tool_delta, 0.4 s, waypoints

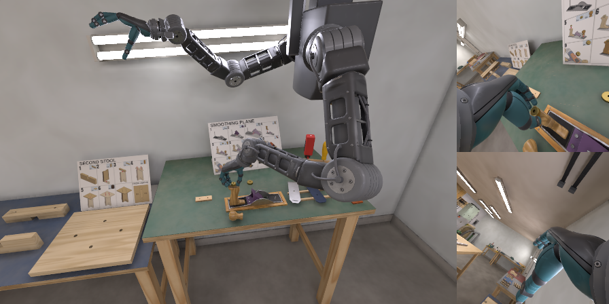R -391 -19 778, -77 57 -27, -54 -82 -19, 96, tips 15 -12 123, 21 106 124, 4 106 125, -13 107 122. L -7 552 741, 2 100 1, 91 -1 -41, 25, tips 14 -27 125, 21 -67 126, 4 -67 125, -12 -67 122. Base. Camera 680, -3 47 88, 100 5 0

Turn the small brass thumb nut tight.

R500500500500500500500t500500500i500500500m500500500r500500500 L500498501502499394501t500500500i500500500m500500500r500500500 B500500500
